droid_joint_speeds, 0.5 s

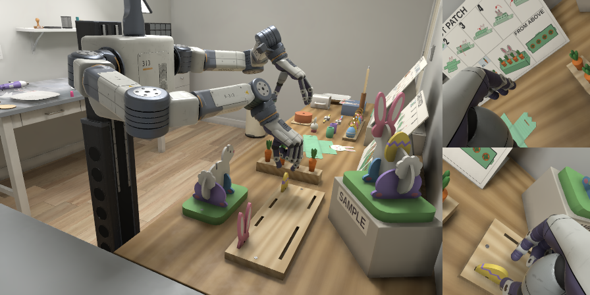R joints 81 24 -86 94 47 -79 72, 620 -33 95, 0 -1 -100, 100 2 0, 14, tips 15 26 124, 15 67 125, 6 44 74, -10 40 66, -22 39 59. L joints 82 57 -63 118 64 -90 56, 536 230 229, 0 0 -100, -100 0 0, 96, tips 15 12 123, 21 -106 124, 4 -106 125, -13 -107 122, -28 -104 102. Torso joints 632. Camera 855 -882 471, -44 83 -36, 88 47 3

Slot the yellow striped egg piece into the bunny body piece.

[0.00, -0.01, 0.00, -0.02, -0.01, 0.00, 0.01, 0.85, 0.000, 0.000, 0.000, 0.000, 0.000, 0.000, 0.000, 0.000, 0.000, 0.000, 0.000, 0.000, 0.000, 0.000, 0.000, 0.00, 0.00, 0.00, 0.00, 0.00, 0.00, 0.00, 0.00, 0.000, 0.000, 0.000, 0.000, 0.000, 0.000, 0.000, 0.000, 0.000, 0.000, 0.000, 0.000, 0.000, 0.000, 0.000, 0.000]
